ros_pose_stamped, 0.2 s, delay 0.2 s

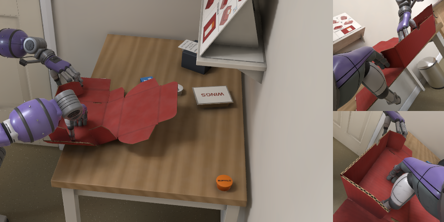R 515 -58 798, 1 0 -100, -7 100 0, 60, tips 15 9 125, 21 84 126, 4 84 126, -13 85 122. L 436 170 797, 46 -29 -84, -69 47 -55, 79, tips 15 1 125, 21 -92 126, 4 -95 125, -12 -95 122. Base. Camera 897 -1270 1892, -5 78 -63, 99 9 4
right_pose: {position: {x: 0.5150, y: -0.0583, z: 0.7976}, orientation: {x: -0.033, y: 0.999, z: 0.002, w: 0.004}}
right_gripper: {position: 0.0599}
right_thumb: {thumb_x: 0.0154, thumb_y: 0.0089, thumb_z: 0.1249}
right_index: {index_x: 0.0207, index_y: 0.0838, index_z: 0.1259}
right_middle: {middle_x: 0.0038, middle_y: 0.0838, middle_z: 0.1255}
right_ring: {ring_x: -0.0127, ring_y: 0.0849, ring_z: 0.1216}
left_pose: {position: {x: 0.4355, y: 0.1699, z: 0.7966}, orientation: {x: -0.452, y: 0.845, z: -0.248, w: 0.140}}
left_gripper: {position: 0.0794}
left_thumb: {thumb_x: 0.0146, thumb_y: 0.0011, thumb_z: 0.1247}
left_index: {index_x: 0.0212, index_y: -0.0920, index_z: 0.1256}
left_middle: {middle_x: 0.0038, middle_y: -0.0947, middle_z: 0.1250}
left_ring: {ring_x: -0.0123, ring_y: -0.0949, ring_z: 0.1216}
base: {forward: 0.0000, left: 0.0000, turn_left: 0.000}

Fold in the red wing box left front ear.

right_pose: {position: {x: 0.5142, y: -0.0604, z: 0.7823}, orientation: {x: -0.033, y: 0.999, z: -0.005, w: 0.000}}
right_gripper: {position: 0.0391}
right_thumb: {thumb_x: 0.0155, thumb_y: 0.0213, thumb_z: 0.1236}
right_index: {index_x: 0.0209, index_y: 0.0772, index_z: 0.1250}
right_middle: {middle_x: 0.0038, middle_y: 0.0803, middle_z: 0.1245}
right_ring: {ring_x: -0.0127, ring_y: 0.0859, ring_z: 0.1216}
left_pose: {position: {x: 0.4402, y: 0.1237, z: 0.8025}, orientation: {x: -0.436, y: 0.883, z: -0.156, w: 0.082}}
left_gripper: {position: 0.0814}
left_thumb: {thumb_x: 0.0147, thumb_y: 0.0005, thumb_z: 0.1246}
left_index: {index_x: 0.0213, index_y: -0.0950, index_z: 0.1256}
left_middle: {middle_x: 0.0038, middle_y: -0.0951, middle_z: 0.1249}
left_ring: {ring_x: -0.0124, ring_y: -0.0948, ring_z: 0.1216}
base: {forward: 0.0001, left: 0.0002, turn_left: 0.000}
